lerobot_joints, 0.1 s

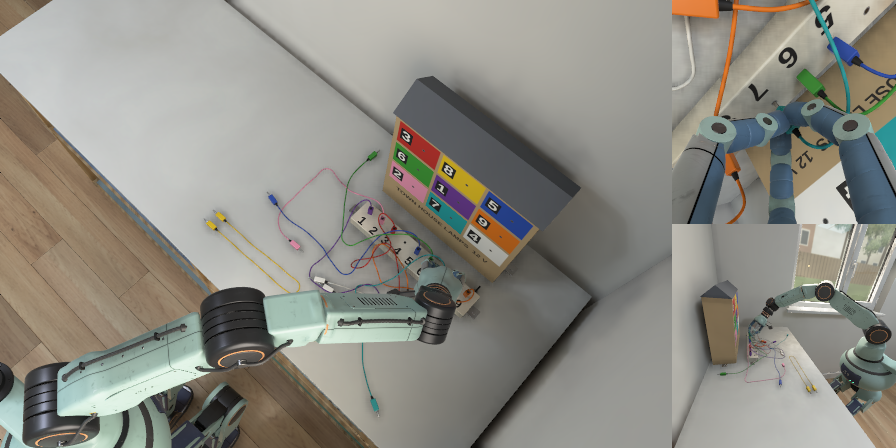R joints 43 48 64 54 48 -86, 601 -399 57, 61 13 -78, 77 17 62, 1, tips 0 -3 143, 10 3 146, -11 3 146. Torso joints 166. Base. Camera 143 -432 1284, 31 21 -92, 58 -81 1
{"j1.pos": 42.6, "j2.pos": 47.6, "j3.pos": 63.7, "j4.pos": 53.5, "j5.pos": 48.0, "j6.pos": -85.8, "grip.pos": 0, "thumb_x.pos": 0.0, "thumb_y.pos": -3.2, "thumb_z.pos": 142.6, "index_x.pos": 9.9, "index_y.pos": 2.5, "index_z.pos": 145.8, "middle_x.pos": -11.0, "middle_y.pos": 3.1, "middle_z.pos": 145.9, "t1.pos": 166.0, "forward.pos": 0.0, "left.pos": 0.0, "turn_left.pos": 0.0}

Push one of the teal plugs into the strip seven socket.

{"j1.pos": 42.4, "j2.pos": 48.3, "j3.pos": 63.4, "j4.pos": 53.7, "j5.pos": 47.7, "j6.pos": -86.0, "grip.pos": 4, "thumb_x.pos": 0.0, "thumb_y.pos": 6.0, "thumb_z.pos": 137.1, "index_x.pos": -12.5, "index_y.pos": -7.0, "index_z.pos": 131.1, "middle_x.pos": 11.3, "middle_y.pos": -6.6, "middle_z.pos": 132.1, "t1.pos": 165.9, "forward.pos": 0.0, "left.pos": 0.0, "turn_left.pos": 0.0}
